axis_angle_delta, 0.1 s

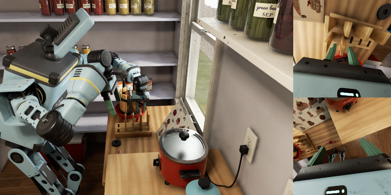R 443 -234 490, 26 0 -97, 0 -100 0, 110. L 496 302 163, 0 -1 -100, -99 -17 0, 35. Base. Camera 638 -1146 1004, -6 89 -46, 100 8 1

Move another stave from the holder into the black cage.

left position: -0.2 0.3 -0.1; rotation: -0.92 -0.39 0.00 0.5; gripper: 0.0
base: 0.0 0.0 0.0
